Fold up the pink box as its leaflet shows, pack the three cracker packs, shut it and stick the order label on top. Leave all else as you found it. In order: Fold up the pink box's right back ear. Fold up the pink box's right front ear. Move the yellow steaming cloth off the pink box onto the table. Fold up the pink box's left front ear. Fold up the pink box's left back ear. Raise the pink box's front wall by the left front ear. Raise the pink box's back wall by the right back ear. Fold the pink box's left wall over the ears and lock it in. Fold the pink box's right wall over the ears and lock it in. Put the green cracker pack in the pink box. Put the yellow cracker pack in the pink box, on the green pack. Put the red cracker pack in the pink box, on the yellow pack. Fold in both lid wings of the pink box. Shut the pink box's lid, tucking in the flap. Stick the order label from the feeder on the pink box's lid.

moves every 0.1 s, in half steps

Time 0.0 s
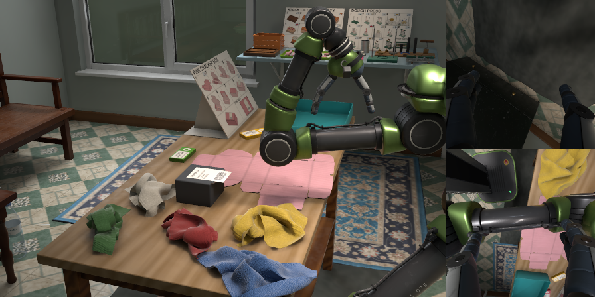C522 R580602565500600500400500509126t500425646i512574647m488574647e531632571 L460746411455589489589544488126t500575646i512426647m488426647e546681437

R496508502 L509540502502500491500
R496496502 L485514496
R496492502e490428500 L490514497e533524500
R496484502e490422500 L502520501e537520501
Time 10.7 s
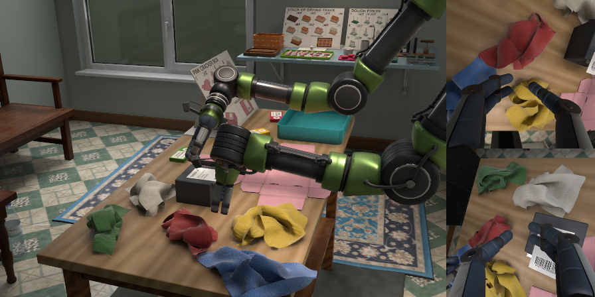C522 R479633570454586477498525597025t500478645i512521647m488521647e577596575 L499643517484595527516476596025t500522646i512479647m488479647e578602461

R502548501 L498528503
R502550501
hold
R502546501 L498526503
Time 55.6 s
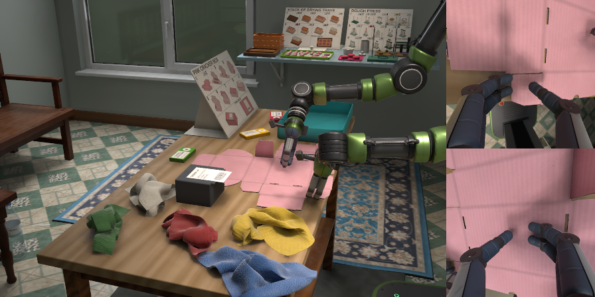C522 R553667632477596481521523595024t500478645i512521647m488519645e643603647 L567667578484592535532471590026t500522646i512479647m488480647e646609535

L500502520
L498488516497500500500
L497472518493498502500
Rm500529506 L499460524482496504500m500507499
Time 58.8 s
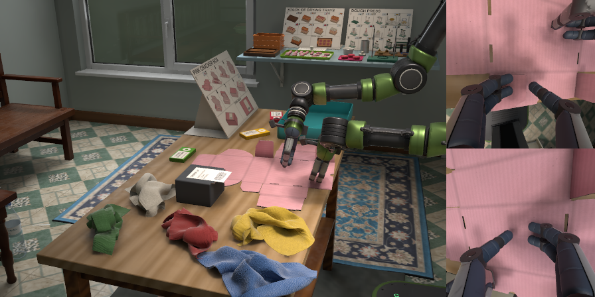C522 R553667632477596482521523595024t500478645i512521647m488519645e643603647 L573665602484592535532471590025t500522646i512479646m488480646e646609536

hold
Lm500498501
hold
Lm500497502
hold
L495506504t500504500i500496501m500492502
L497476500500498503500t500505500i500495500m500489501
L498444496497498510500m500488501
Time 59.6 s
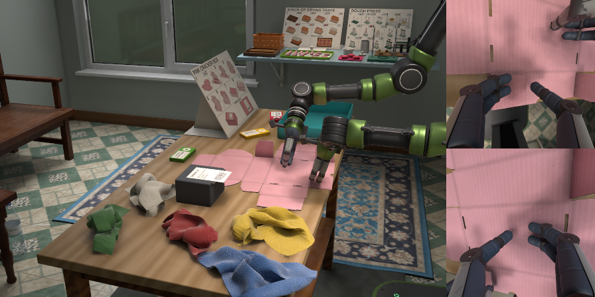C522 R553667632477596481521523595024t500478645i512521647m488519645e643603647 L573663602483592535532471590033t500526646i512476647m488475647e646609536

L502430484493494525500m500491501
L505436471490488543500m500495500
L509454459486484557500m500502499
L511470450483482568500m500505499
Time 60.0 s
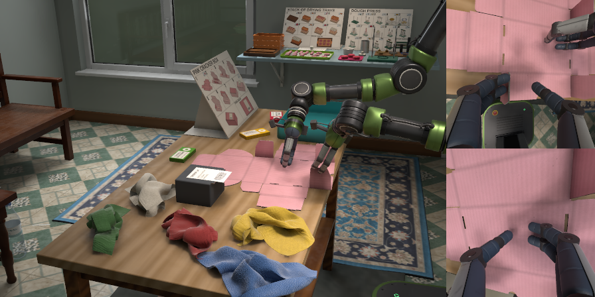C522 R553667632477596482521523595024t500478645i512521647m488519645e643603647 L574652597462588529531483593038t500527646i512474646m488470647e656609532

Rm500530506 L509484449484482566500
L506498449485484559500
L502506461490488543500
Rm500530506 L500510474492492530500
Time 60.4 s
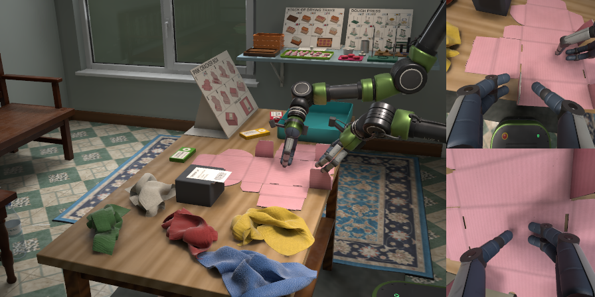C522 R553667632477596482521523595024t500478645i512521647m488519645e643603647 L575650589436574519526498596036t500527646i512474646m488473647e671607523

L499510489
hold
L497510500
hold
hold
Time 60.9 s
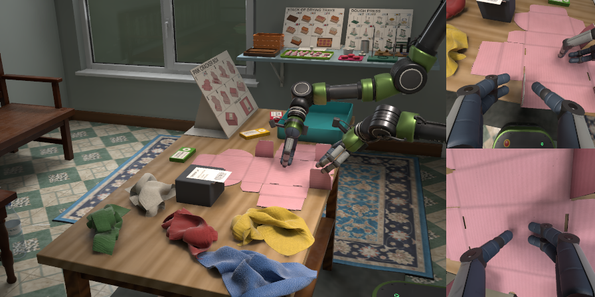C522 R553667632477596481521523595024t500478645i512521647m488519645e643603647 L575650588432571518525500597036t500527646i512474646m488473647e674606521

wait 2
R511556499
L498514503
hold
L498514503
hold
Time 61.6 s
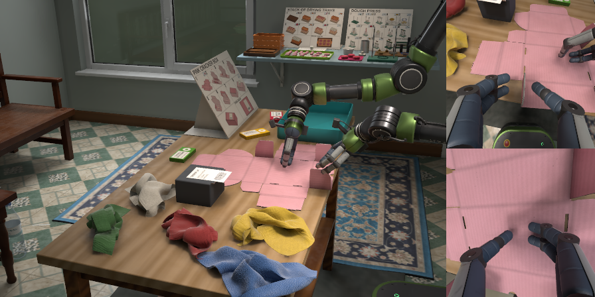C522 R553667632477596482521523595024t500478645i512521647m488519645e642603647 L575650588432571517525500597036t500527646i512474646m488473647e674606521

hold
hold
L471496505503504492500t500495500i500504500m500505500
L441484508506510482500
L406482511511514473500t500496499i500502500m500503499
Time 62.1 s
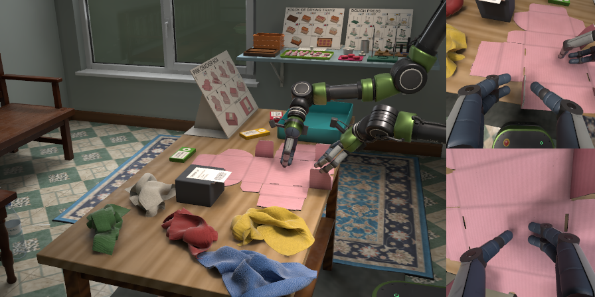C522 R553667632477596482521523595024t500478645i512521647m488519645e642603647 L572649588434573519527498596030t500524646i512477646m488477647e671607524

L383492514514518465500t500487495i500510497m500510497
L369504513515520461500t500496499i500502500m500503500
L361512510515520461500t500491497i500507498m500507498
L358530507511516466500t500506503i500497502m500497502
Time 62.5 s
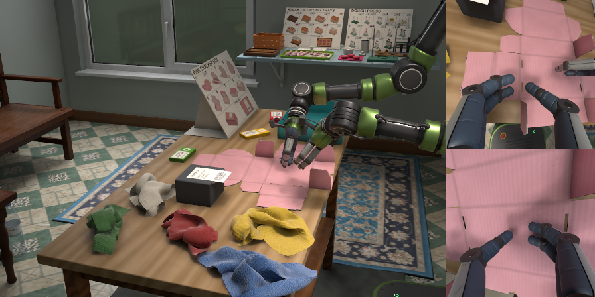C522 R553667632477596482521523595024t500478645i512521647m488519645e642603647 L555648590451582531534485593017t500516643i512482645m488482646e650609534

L359554503508512470500t500506502m500497501
L364578499504508472500
L374598497501504473500
L392628490500504470500i500499500
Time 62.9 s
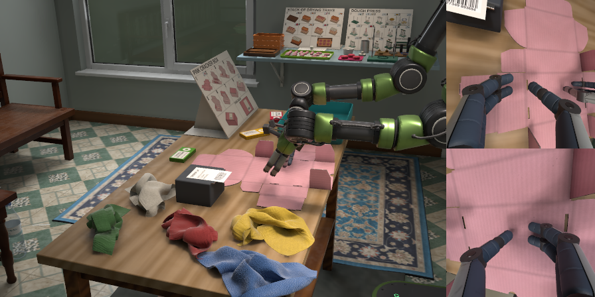C522 R553667632478596482521523595024t500478645i512521647m488519645e642603647 L535653590464586537537477590025t500522645i512480647m488480646e623605540

L420658486502502468500
L465670486502502468500
L509668489500502470500
L540652493
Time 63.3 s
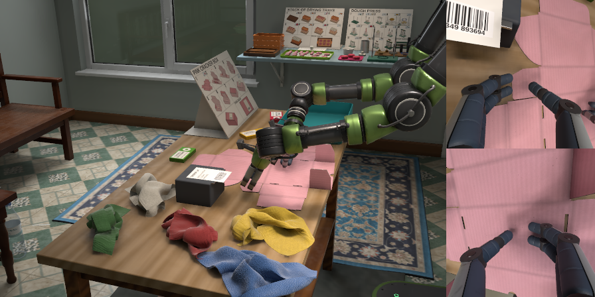C522 R553667632478596482521523595024t500478645i512521647m488518644e643603647 L520664589468586539537473589025t500522645i512479647m488480646e602595542

L554634499498500470500
L559620502496500472500
L561612506
L562610518m500497501
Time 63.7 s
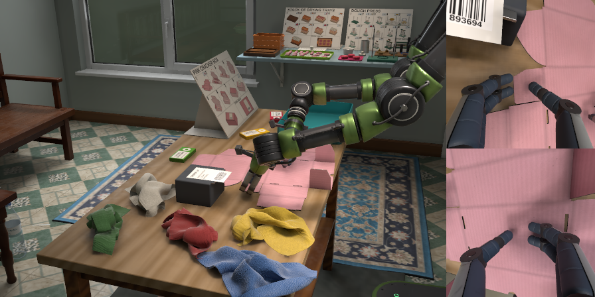C522 R553667632478596482521523595024t500478645i512521647m488519644e643603647 L520667589469586540537473589024t500522645i512479647m488482645e599593542

L564608529m500496502
L560602526m500495503
L554594521497500478500m500496504
L544572519495500481500m500499504
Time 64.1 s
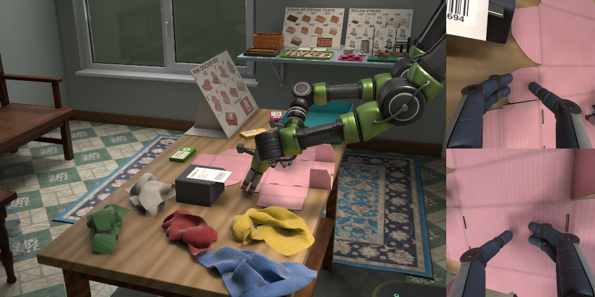C522 R553667631477596482521523595025t500478645i512521647m488520645e642603647 L521667592470587539537473589027t500522645i512479647m488476644e600593544

L535550520492498484500
Rm500528506 L528528526483494489500m500504503
L521512531474488495500m500509501
L522512534465484496500m500514499
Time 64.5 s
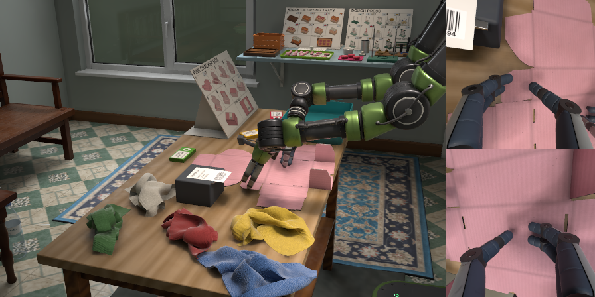C522 R553667632478596482521523595024t500478645i512521647m488518644e643603647 L521661596467589532535481591032t500522645i512479647m488465650e605596545

L524522534464484498500m500519497
L523534525474488495500m500522496
L521546516483492492500m500524494
Lm500526493
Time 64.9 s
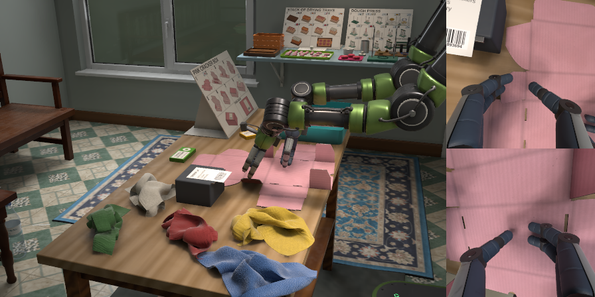C522 R553667632478596482521523595024t500478645i512521647m488518644e643603647 L521656600461590516529496596031t500522645i512479647m488467650e609598549

Lm500527492
Lm500527492
Lm500527491
R511554499 Lm500527491
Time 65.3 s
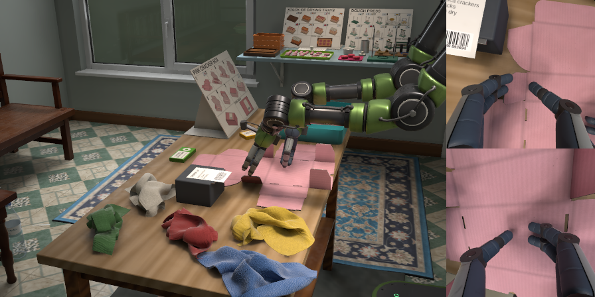C522 R553667632478596482521523595024t500478645i512521647m488519644e642603647 L521655599460590515528497596029t500522645i512479647m488472648e610598549

Lm500527490
Lm500527490
Lm500528490
hold
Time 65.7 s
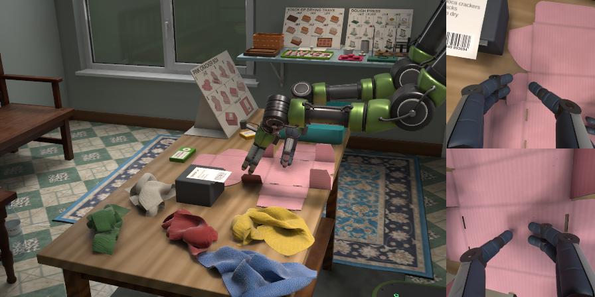C522 R553667632477596482521523595024t500478645i512521647m488519644e643603647 L521655599460590514528498596027t500522645i512479647m488476646e609598549

Rm500529507 Lm500527491
Lm500527491
Rm500528507 L521572489505502484500m500527491
L511582446516506479500m500527491
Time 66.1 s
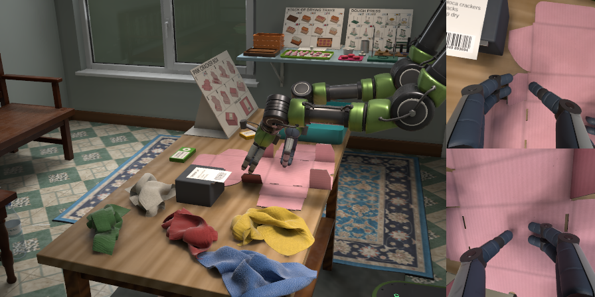C522 R553667632477596482521523595024t500478645i512521647m488519645e643603647 L521655599460590515529497596026t500522645i512479647m488478646e609598549

Rm500528506 L510610415528512474500
L525664415538516466500
L546692440539514462500m500513495
L555670474528510466500m500504499
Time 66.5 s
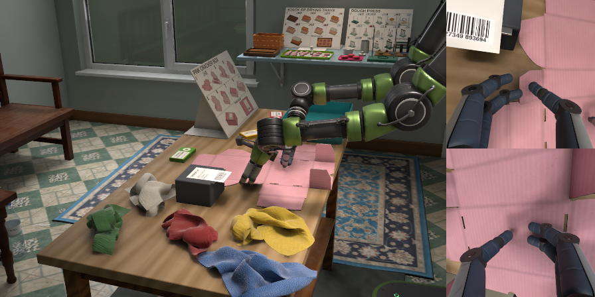C522 R553667632478596482521523595024t500478645i512521647m488518644e643603647 L519664588467589532536480591017t500522645i512479647m488497641e603595543

Rm500530507 L559634502m500500501
L562610525m500497502
L563600533m500495502
L558588532m500496501
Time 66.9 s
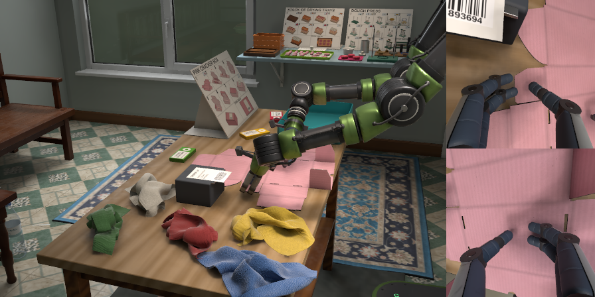C522 R553667632478596482521523595024t500478645i512521647m488518645e643603647 L520667590469587539537473589022t500522645i512479647m488487644e599593543

Rm500530506 L552574530497500478500m500499501
Rm500530506 L542550530497500480500m500502501
L538528539498500483500
L535510557499502484500
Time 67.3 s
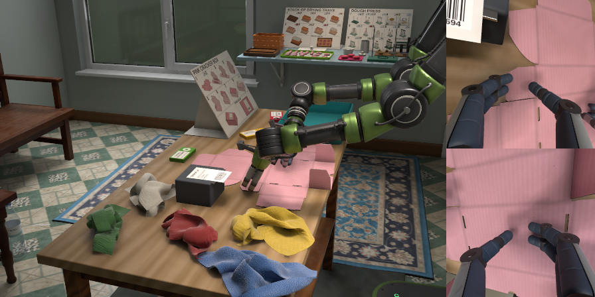C522 R553667632478596482521523595024t500478645i512521647m488519645e643603647 L521665593470587538537473589029t500522645i512479647m488473648e602595544

L543516576m500514497
L550536599499502484500m500521495
L558576608498500483500m500528494
L567636597497500480500m500539492
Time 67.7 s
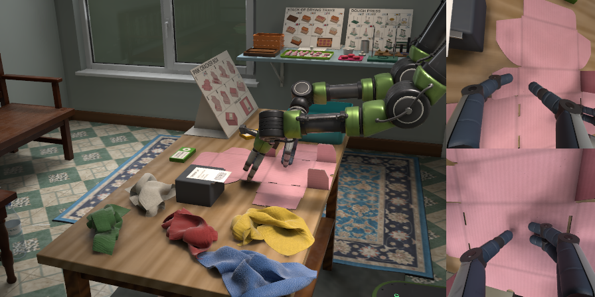C522 R553667632479596482521522595026t500478645i512521647m488523645e643603647 L523656605468587537537475589042t500522645i512479647m488445649e605596548

Rm500526506 L571672572498500476500m500554490
Rm500522506 L567670544501500473500m500564491
Rm500518506 L553646516m500550489
Rm500519507 L548626487m500500501
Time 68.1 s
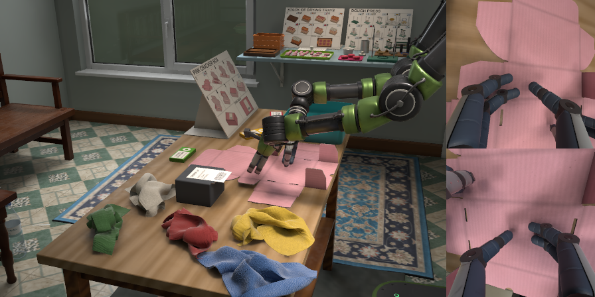C522 R554667633480596483522522595027t500478645i512521647m488524644e643603647 L527664617468586539538474589017t500522645i512479647m488496640e603593553

Rm500519508 L542592474491498475500m500485506
Rm500518508 L540534468484496478500m500483506
Rm500517508 L547488458479494479500
Rm500515508 L566464447476492479500m500495501
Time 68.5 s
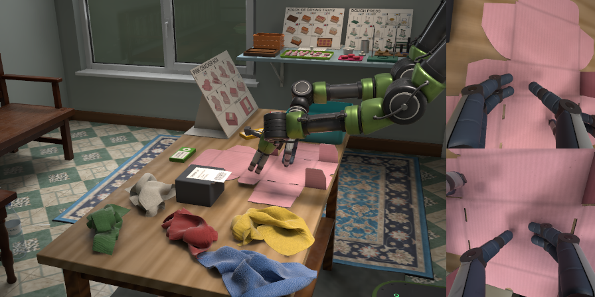C522 R554667633480597483522521595027t500478645i512521647m488525644e643603647 L528660614469588536536476590024t500522645i512479647m488481646e607596551

Rm500513508 L584460441477492487500
Rm500512508 L602468440482490504500
Rm500511508 L616470441489490521500
Rm500510508 L629484443492490537500
